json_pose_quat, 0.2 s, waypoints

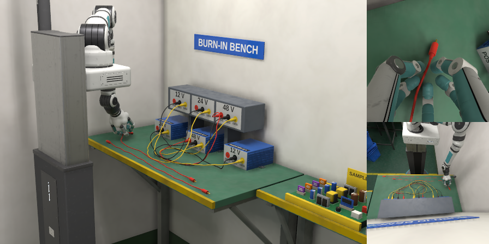R 447 398 42, 57 29 -77, 22 -96 -20, 25, tips 0 -21 146, 19 -6 147, 12 16 146, -12 17 147, -20 -7 147. Base. Camera -895 -1759 752, 60 76 -25, 78 -62 1
{"arm": {"position": [0.447, 0.398, 0.042], "rotation": [0.130, -0.938, -0.073, -0.313], "gripper": 0.025, "thumb": [0.000, -0.021, 0.146], "index": [0.019, -0.006, 0.147], "middle": [0.012, 0.016, 0.146], "ring": [-0.012, 0.017, 0.147], "little": [-0.020, -0.007, 0.147]}, "base": [0.000, 0.000, 0.000]}

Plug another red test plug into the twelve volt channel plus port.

{"arm": {"position": [0.446, 0.398, 0.059], "rotation": [0.133, -0.937, -0.085, -0.311], "gripper": 0.026, "index": [0.020, -0.006, 0.147], "middle": [0.012, 0.017, 0.147], "ring": [-0.012, 0.016, 0.147], "little": [-0.020, -0.007, 0.146]}}
